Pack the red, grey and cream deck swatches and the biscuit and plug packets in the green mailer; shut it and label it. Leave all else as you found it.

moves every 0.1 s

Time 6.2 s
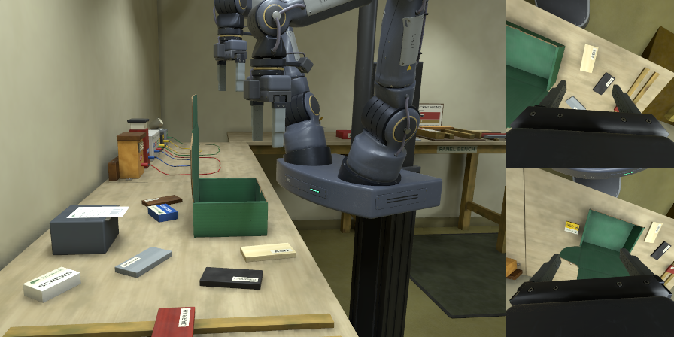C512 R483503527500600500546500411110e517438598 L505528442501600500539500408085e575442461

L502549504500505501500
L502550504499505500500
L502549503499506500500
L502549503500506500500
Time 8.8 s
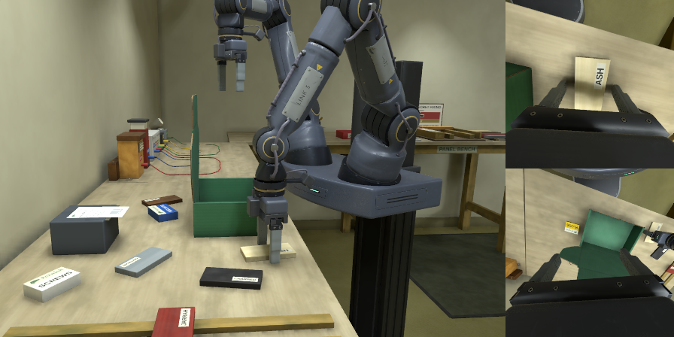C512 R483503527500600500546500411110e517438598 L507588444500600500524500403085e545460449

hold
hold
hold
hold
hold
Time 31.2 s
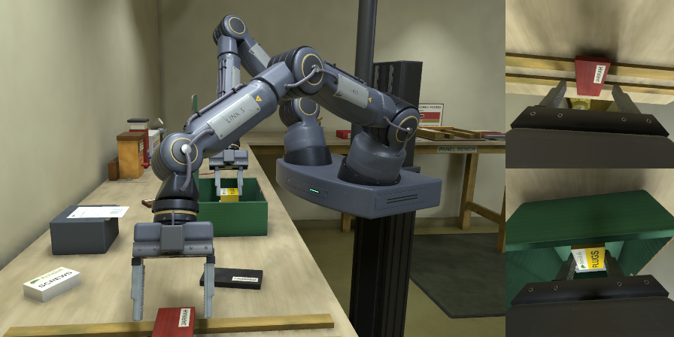C512 R483577513505588452600499509049e481458583 L471581370504588453600500509085e520494447

R501513501500500500517 L502512493499500500463
R501507501 L502506497
R500503501 L501503499
hold
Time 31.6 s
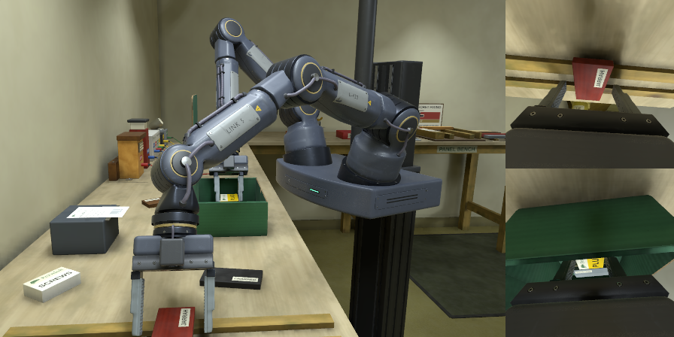C512 R483580513505588452600499509053e478460580 L472584368504588452600500509085e520498446

hold
hold
hold
hold
hold
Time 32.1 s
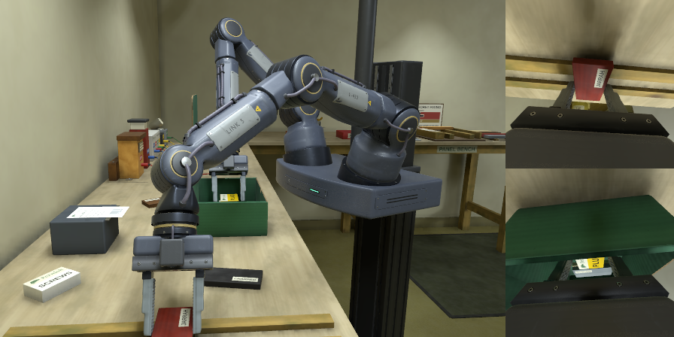C512 R483580513505588452600499509066e478460580 L472584368504588452600500509055e520498446

R501486501 L501487501501501500492
R501470501500500501500 L501476502501504500500
R502456502501500502500 L503471509503509500500
R504449504503499503500 L505475518504514498500
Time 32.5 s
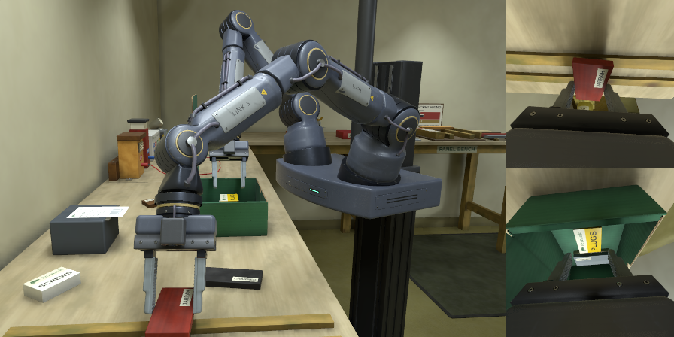C512 R483567513503588453600501509066e485453586 L472576370500589454600500500054e522491446

R507445506504498503500 L507477528505517498500e518461503
R509443508504497502500 L509478537505518498500e522457506
R508443511504497502500 L512480544505518498500
R507443512504497501500 L513483548504519498500
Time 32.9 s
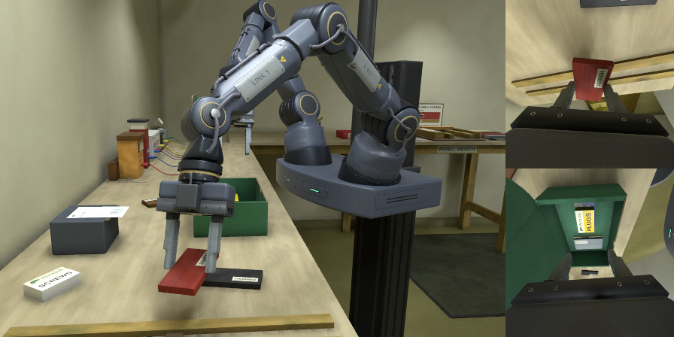C512 R486546516502591458599504512066e505443599 L475568383493592460597498478054e531473449

R505444512504497501500 L513485550504519499500
R502443513504497500500 L513485553504519499500
R498444513505497500500 L514487554504518499500
R492445514505497500500 L514489554503518499500
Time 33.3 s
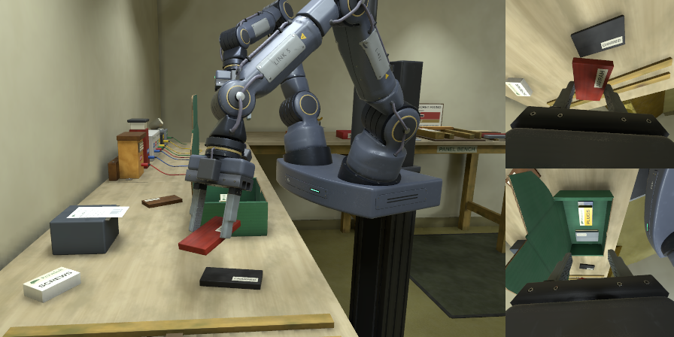C512 R486519522502594465598504517066e520440607 L481562408484594469586498449054e542458455

R484448514505496500500 L513490555502518500500
R476451514506496499500 L512491555502518501500
R466457514506496499500 L512492556502518501500
R458464513506496500500 L511493556501518501500
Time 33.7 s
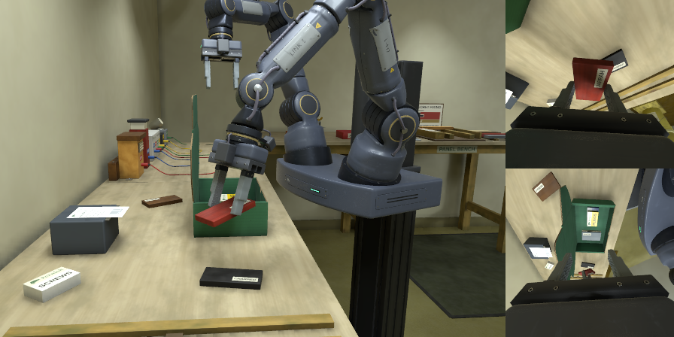C512 R475500528505596472597502523066e520440607 L485559431475594477570501428054e552449462

R452472512506496500500 L510494558500519501500
R451479510505496500500 L508495557500519502500
R455486508504497500500 L506496556500519503500
R464491507504498500500 L504497557500519503500
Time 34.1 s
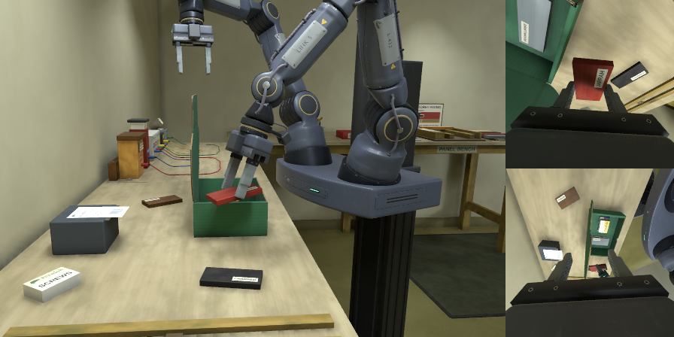C512 R455491532506598479596500528066e507442601 L488557454467593484547502412054e558443468

R481496504 L501499555499519504500
R493499501 L498500554499519504500
R500500500500500501500 L493502552499518505500
R501500500 L489503549498516506500
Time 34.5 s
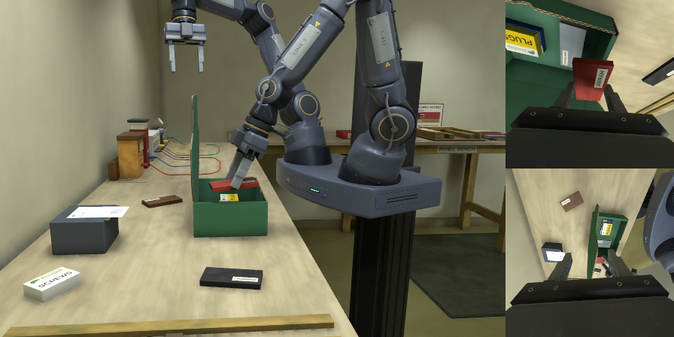C512 R452491532506598481596499529066e503443598 L485557477457590492522502403054e558441476

L487504542498514505500
L487503532498511504500
L491502518499506503500
hold
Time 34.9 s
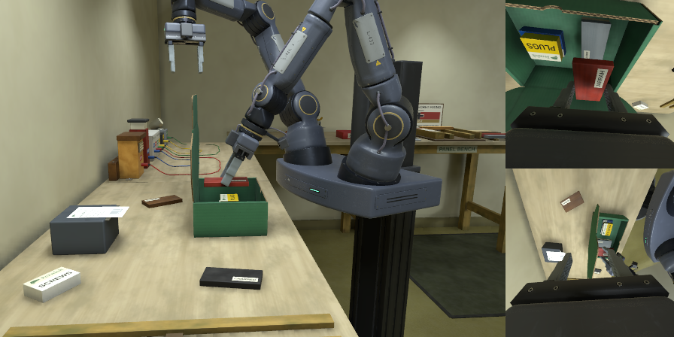C512 R452491532506598481596500529066e503443598 L480559488452588496509500400054e552441487

hold
hold
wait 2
R502499500 L501499499
hold
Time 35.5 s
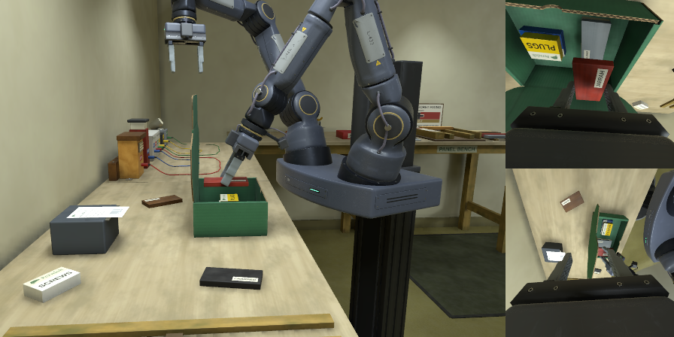C512 R452491532506598481596500529066e503443599 L481559488452588496510500400054e552441488

hold
hold
L502510500500501500500
L503522500
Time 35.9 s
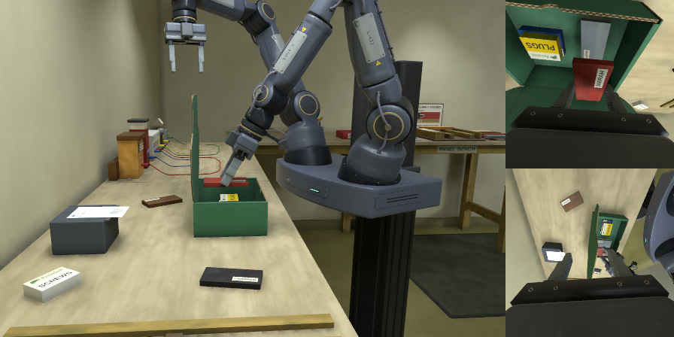C512 R452491532506598481596500529066e503443599 L481560487452588496509501400054e550442488

R501499500 L502530501
L502531501
L502529500
L502525499e474523532
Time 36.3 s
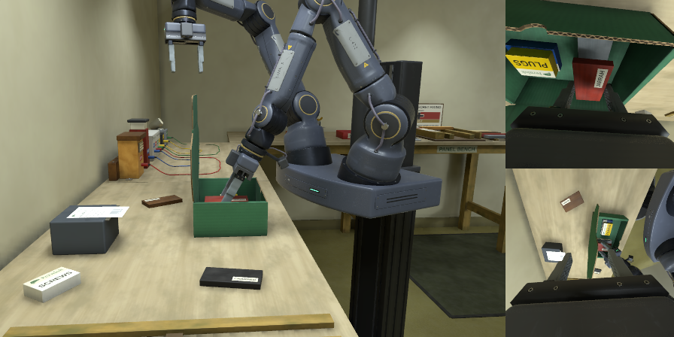C512 R452491532506598481596500529066e503443598 L481573488452588496509500400054e538449503

L501521499e479520526
L501515500499500500517e485515517
L501508500e492508507
Le497503502
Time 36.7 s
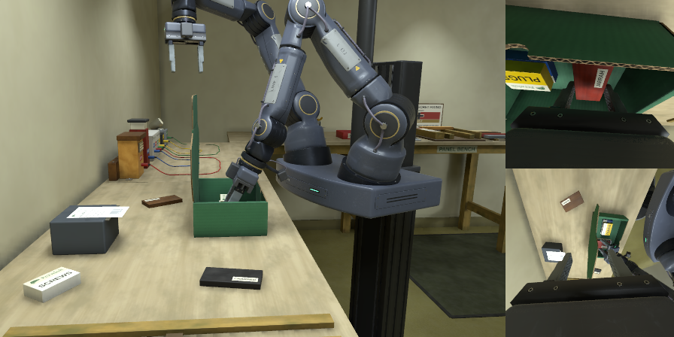C512 R452491532506598481596500529066e503443599 L481579487452588495509500400054e531456511

hold
hold
L501500500
hold
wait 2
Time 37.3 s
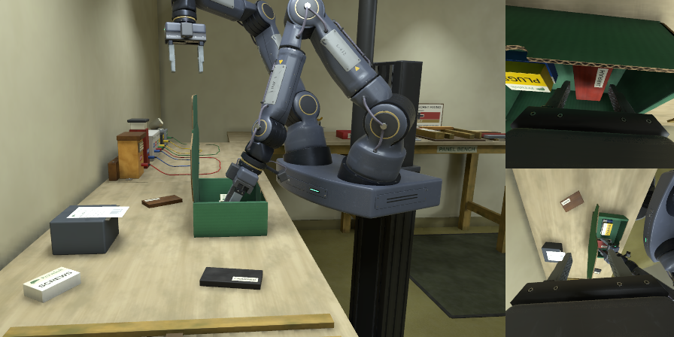C512 R452491532506598481596500529066e503443599 L481580488452588496509500400071e531456511

L502486500
L502472499500501500500
L504463497498505498500
L506463493494510495500
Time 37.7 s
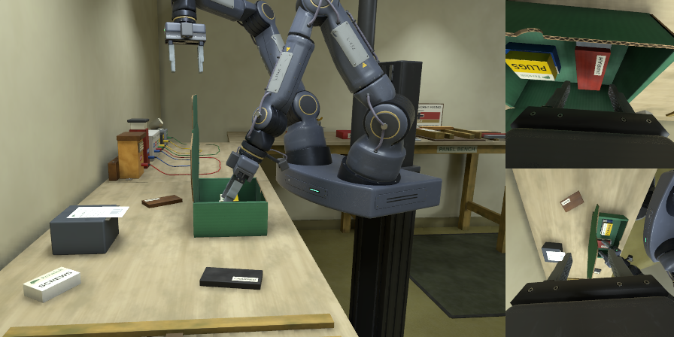C512 R452491532506598481596500529066e503443599 L481571487453588496506499400071e540447500

L506461486492513494500
L508459479492515494500e546492419
L512460473494516493500e546498439
L515463472496517492500
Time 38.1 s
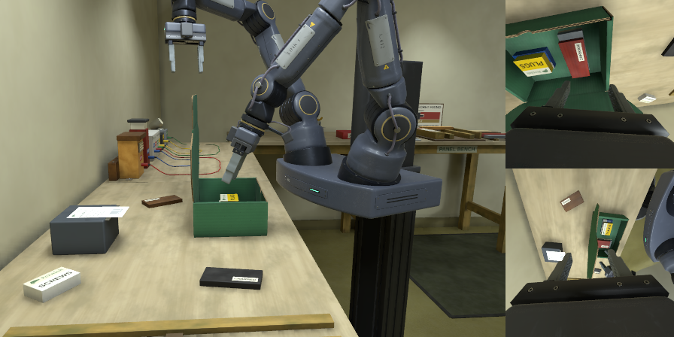C512 R452491532506598481596500529066e503443599 L485554479461592495485488402071e559442469

L515462468497517492500
L516462465497518492500
L516463464498518492500
L516464462500518492500
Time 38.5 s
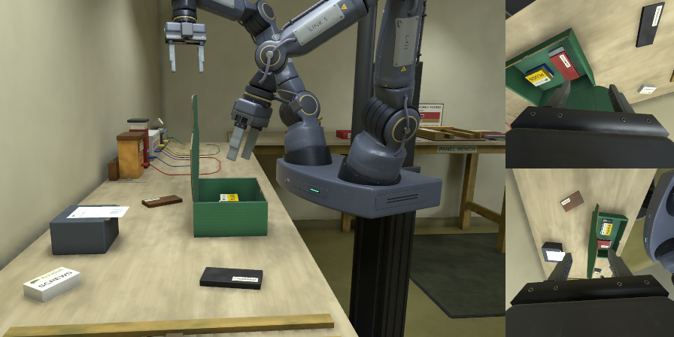C512 R452491532506598481596500529066e503443599 L491539465471596500460488409071e576442461

L516464461501517492500
L515466462501517493500
L515467460502517495500
L515470461503516495500
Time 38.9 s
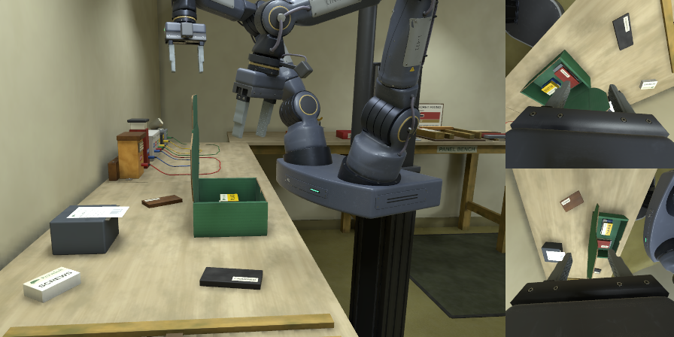C512 R452491532506598481596500529066e503443598 L497524449481598509439495421071e582442459

L513475466503514496500
L510480472502511497500
L506489483501507499500
L503496494
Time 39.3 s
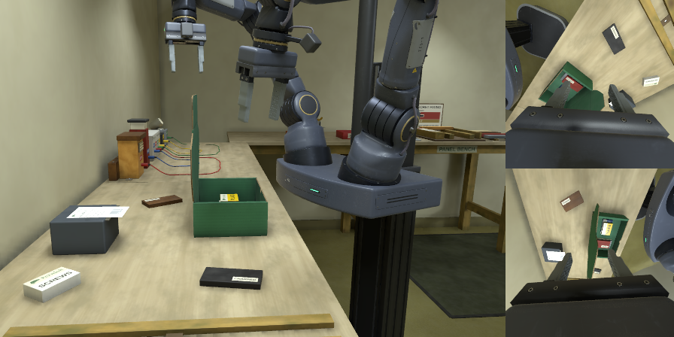C512 R452491532506598481596500529066e503443599 L501516437486598515427500432071e581444457

hold
hold
hold
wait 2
L501499502
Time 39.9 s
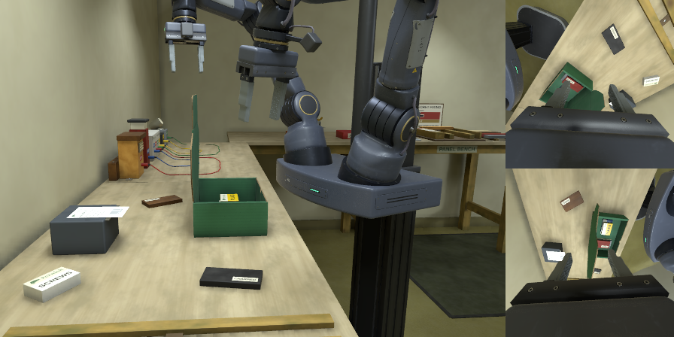C512 R452491532506598481596500529066e503443599 L501516437486598515426500432071e581444457

hold
hold
hold
B499501497
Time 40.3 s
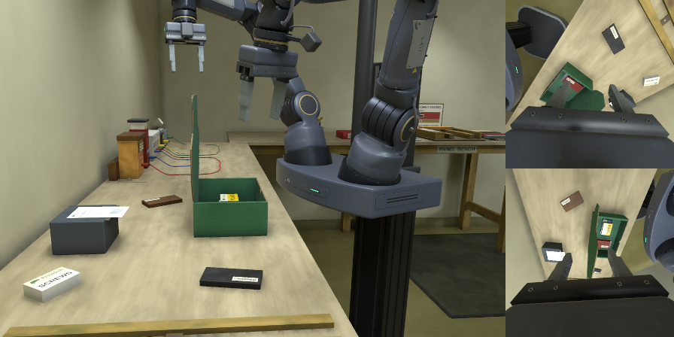C512 R452491532506598481596500529066e503443598 L501516437486598515426500432071e581444457

B495504486
B490509469
L502499501 B484514453
B480519441
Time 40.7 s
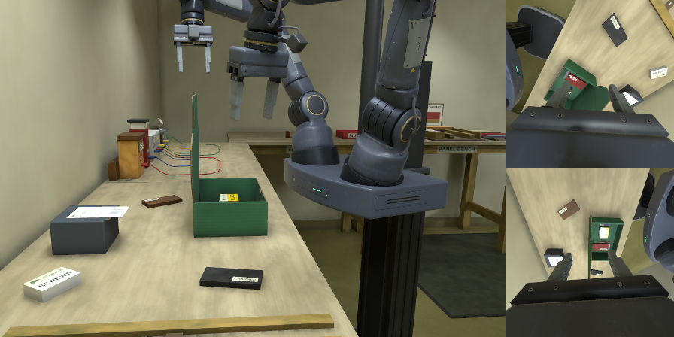C512 R457491543504598480598500519066e513443603 L497516444488598516420500440071e579444455

B477521433
B477522430
B477521431
B480519438
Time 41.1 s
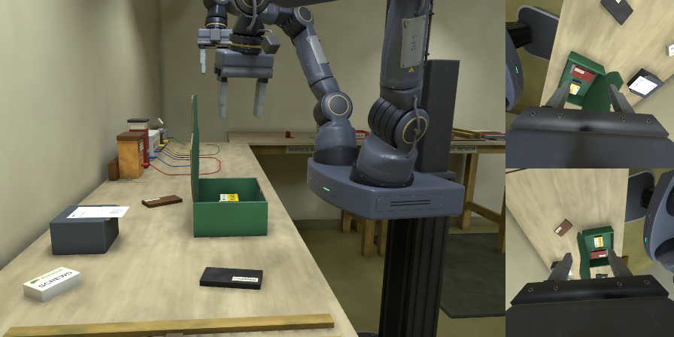C512 R472491562500598480600500499066e537443610 L491516457491598518410500457071e573444452

B483516447
B487512462
B493506481
hold
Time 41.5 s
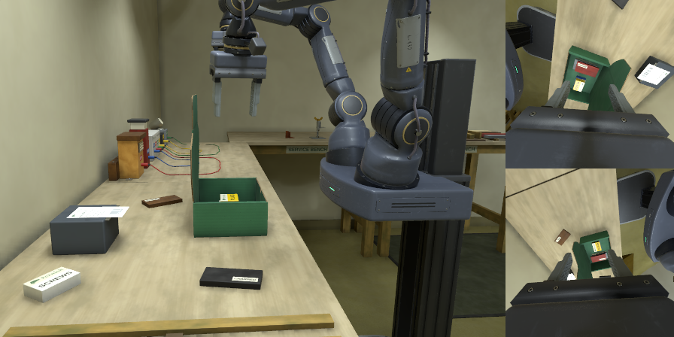C512 R480491570498598480599500490066e552443612 L489516463493598519406500466071e569444451

hold
hold
L502499500
hold
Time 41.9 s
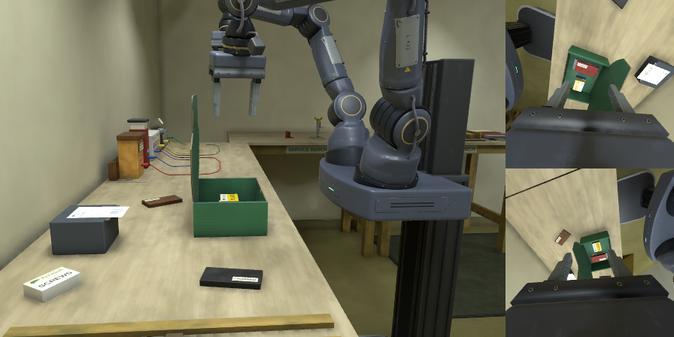C512 R479491570498598480600500490066e552443612 L488516463493598519406500466071e570444451

hold
hold
L501500500
R501503500e499504500 L501503500e499504500
R502510500e499511500 L501510500e499511500
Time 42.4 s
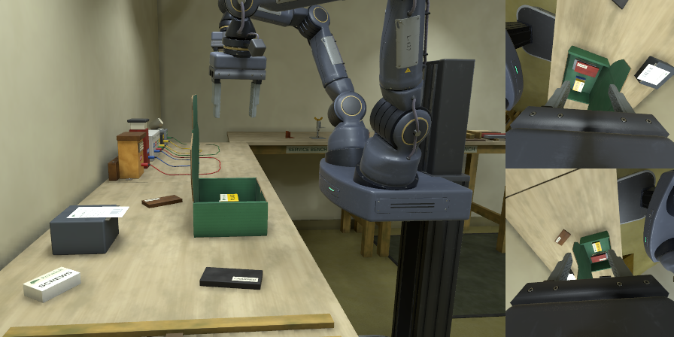C512 R479492570498598480600500490066e552444612 L488517463493598519406500465071e570444451

R502518500e499518500 L501517501e499519500
R501523501e500522500 L501523501e499522500
R501526501e500522500 L501526500e499523499
R501526500e500522500 L501526500e499523499
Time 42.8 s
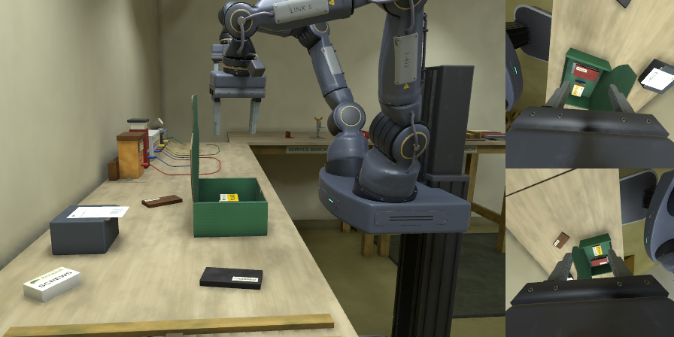C512 R479501570498598480600500490066e552452612 L488526463493598519406500465071e569452451

R501523500e499522500 L501523500e499522500
R501521500e499522500 L502521501e499522500
R501520501e499522500 L502520501e500522500
R501519500e499522500 L501519500e500521500
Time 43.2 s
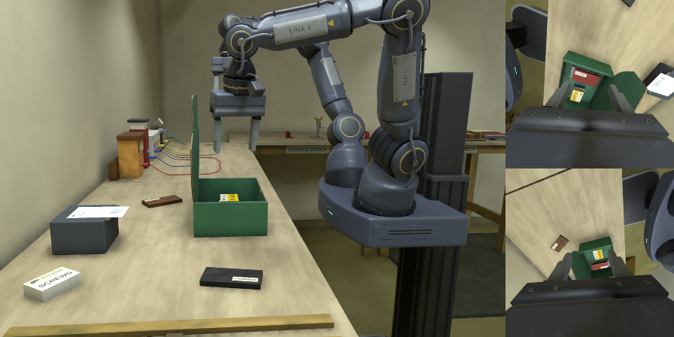C512 R479511570498598480600500490066e552461612 L488536463493598519406500465071e569461451

R502520500e499522500 L501520500e499522500
R501521500e499522500 L501520500e499522500
R501520501e499522500 L501520500e499521500
R501520500e499522500 L501520500e499521500
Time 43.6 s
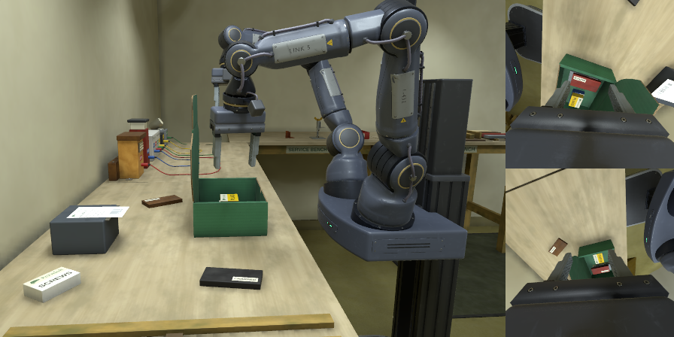C512 R479520570498598480600500490066e552470612 L488545463493598519406500465071e569470451

R501516500e499521499 L501517500e500521500
R501511500e499518499 L501511500e500518500
hold
hold
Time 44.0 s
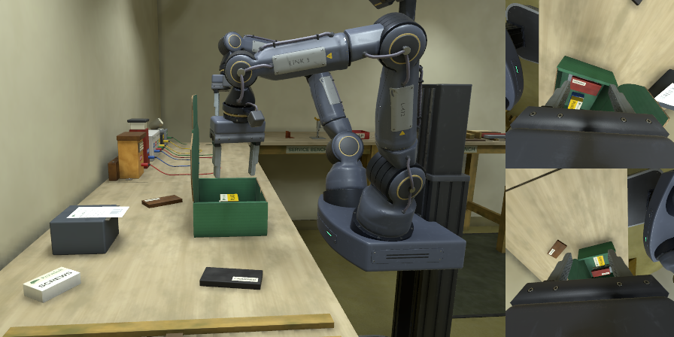C512 R479524570498598480600500490066e552477612 L488549463493598519406500465071e570477451

hold
hold
hold
R492503494496498500464 L502495490498501500460
R483505487491495500500 L502489478496503500460
